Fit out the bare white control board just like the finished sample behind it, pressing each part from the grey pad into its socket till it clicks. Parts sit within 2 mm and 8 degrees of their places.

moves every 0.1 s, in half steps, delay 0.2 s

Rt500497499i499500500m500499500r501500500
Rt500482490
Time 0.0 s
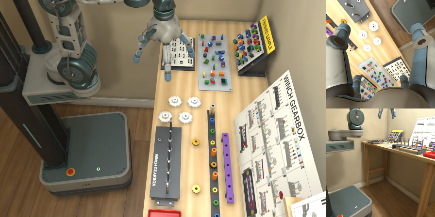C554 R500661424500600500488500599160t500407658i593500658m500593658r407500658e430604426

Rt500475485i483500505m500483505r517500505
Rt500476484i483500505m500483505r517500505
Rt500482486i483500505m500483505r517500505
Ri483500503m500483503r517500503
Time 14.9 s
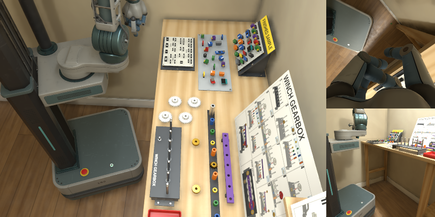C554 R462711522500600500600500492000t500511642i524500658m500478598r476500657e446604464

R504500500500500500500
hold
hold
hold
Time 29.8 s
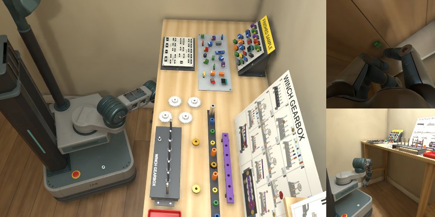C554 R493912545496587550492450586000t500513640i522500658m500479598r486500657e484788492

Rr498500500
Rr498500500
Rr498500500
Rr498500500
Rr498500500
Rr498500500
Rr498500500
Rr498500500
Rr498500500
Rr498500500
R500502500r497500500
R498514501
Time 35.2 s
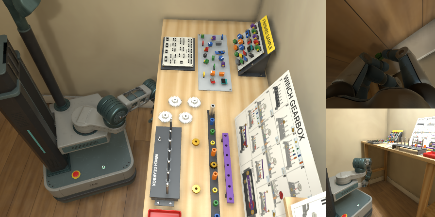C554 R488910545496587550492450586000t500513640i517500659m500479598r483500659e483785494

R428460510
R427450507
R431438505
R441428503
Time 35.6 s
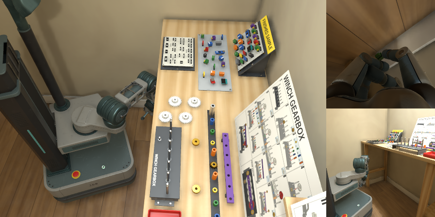C554 R474901547496587550492450586000t500513640i517500659m500479598r483500659e476774502

R450420499
R461414495
R470412491496500502500
R477410486494500502500e463408468
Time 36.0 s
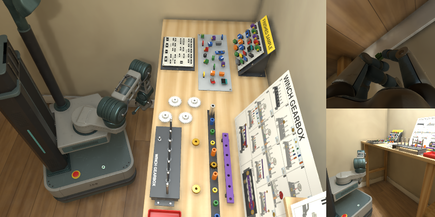C554 R463884547496587550492450586000t500513640i517500659m500479598r483500659e467756506

R480408484492502501500
R485408480492504501500
R488410477490504502500
R491408473488504503500
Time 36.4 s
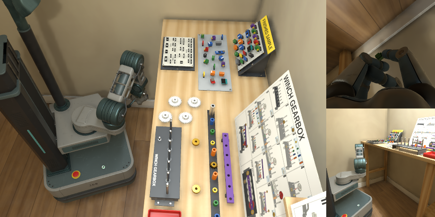C554 R458864543496589546494454589000t500513640i517500659m500479598r483500659e459736499

R493410473486504502500
R496410469486506502500
R498410468486506502500
R498410468486506502500
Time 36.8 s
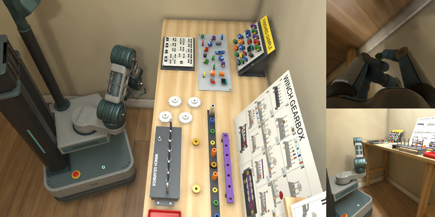C554 R457844536497592538498462592000t500513640i517500659m500479598r483500659e452718485

R498414470484506502500
R497420473484506502500
R499428477485506500500
R500438480487506499500
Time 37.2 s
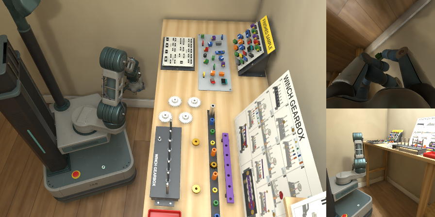C554 R456826529497596528503472596000t500513640i517500659m500479598r483500659e445707467

R502448484487506501500
R501458487489504500500
R501466491492502501500
R500478494494502500500
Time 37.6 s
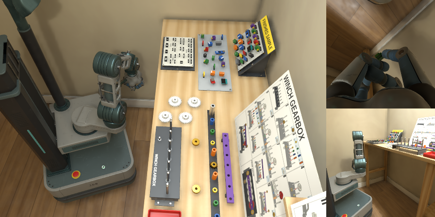C554 R456814525498598520506480598000t500513640i517500659m500479598r483500659e441705458

R500488496496502500500
hold
hold
hold
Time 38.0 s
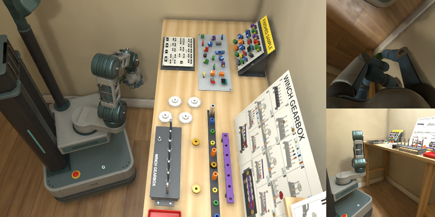C554 R456811524499598517508483598000t500513640i517500659m500479598r483500659e440704456

R500498500
R500492500
R500486500e500490500
R500480500e501480502
R500476500e502472504
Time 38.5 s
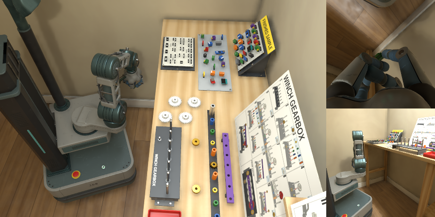C554 R456810524499598517507483598000t500513640i517500659m500479598r483500659e440704456

R500470500e501468502
R500462500e500464500
R500456500e499462498
R500452500e500460494
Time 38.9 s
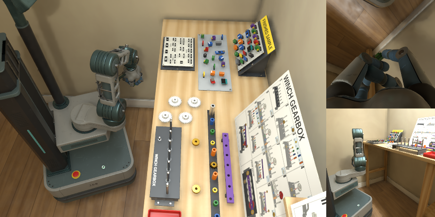C554 R456804524499598517507483598000t500513640i517500659m500479598r483500659e440697456

R500452500e498458496
R500456500e500458500
R501460502e501460502
R501460497e501460502
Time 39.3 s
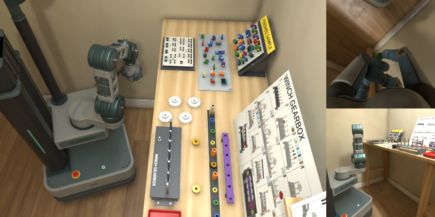C554 R456794524499598517507483598000t500513640i517500659m500479598r483500659e440688455

R500460500e500460500
R500458500e500460500
R500458500e500460500
R500460500e501460502
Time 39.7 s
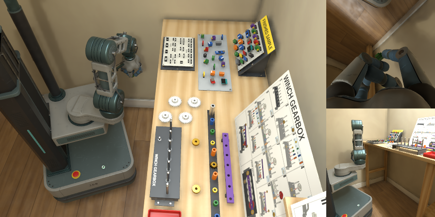C554 R456785524499598517507483598000t500513640i517500659m500479598r483500659e440679455

R500460500e500458500
R500460500e501458502
R500458500e500458500
R500458500e500458500
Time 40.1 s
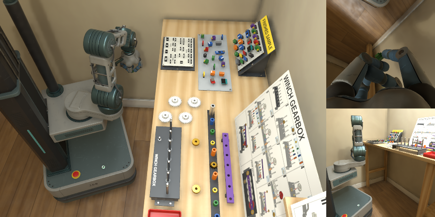C554 R456776524499598517507483598000t500513640i517500659m500479598r483500659e440670455

R500460500e501458502
R500458500e500456500
R500454500e499456498
R500456500e500458500
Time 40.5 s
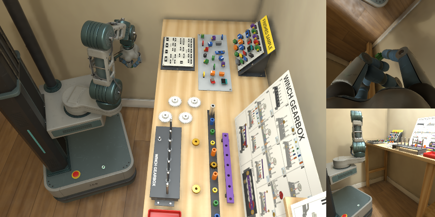C554 R456767524499598517507483598000t500513640i517500659m500479598r483500659e440661455

R500460500e501458502
R500456500e500458500
R500456500e500458500
R500460500e501458502
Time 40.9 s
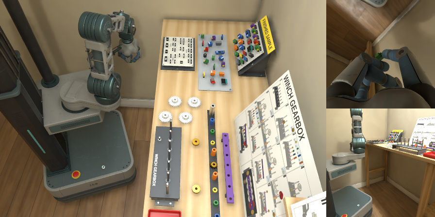C554 R456757524499598517507483598000t500513640i517500659m500479598r483500659e440651455

R500458500e500458500
R500458500e500458500
R500458500e500458500
R500458500e500458500
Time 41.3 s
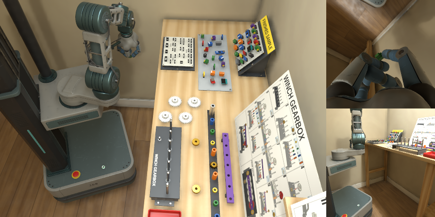C554 R456748524499598517507483598000t500513640i517500659m500479598r483500659e440642455

R500458500e500458500
R500460500e501458502
R500456500e500456500
R500454500e499456498
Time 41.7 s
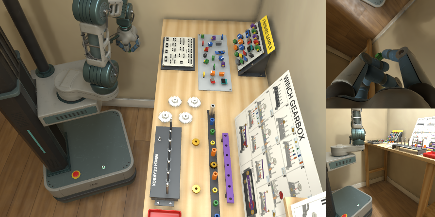C554 R456739524499598517507483598000t500513640i517500659m500479598r483500659e440633455

R500458500e500458500
R500460500e500458500
R499458498e500458500
R499458498e500456500
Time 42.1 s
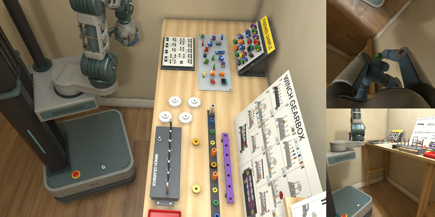C554 R456730524499598517507483598000t500513640i517500659m500479598r483500659e440624455

R500456500e501456502
R500456500e501456502
R500458500e502456504
R500464500e500456506
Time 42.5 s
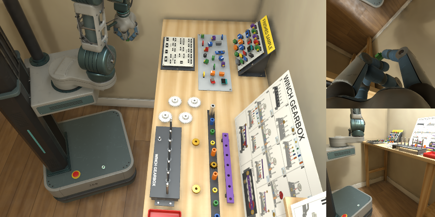C554 R456720524499598517508483598000t500513640i517500659m500479598r483500659e440614455

R500470500e501462508
R501476502e502472504
R499484498e501484502
R499490498e499492498
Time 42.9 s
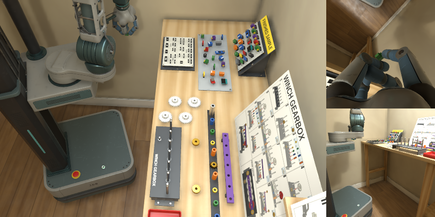C554 R456713524498598517507483598000t500513640i517500659m500479598r483500659e441606456

hold
hold
hold
hold
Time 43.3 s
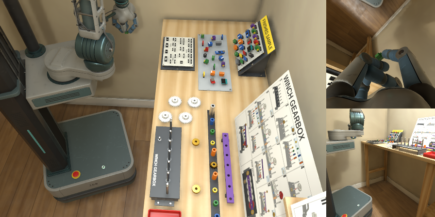C554 R456711524499598517507483598000t500513640i517500659m500479598r483500659e440605456

B502500500
B512500500
B528500500
B541500500
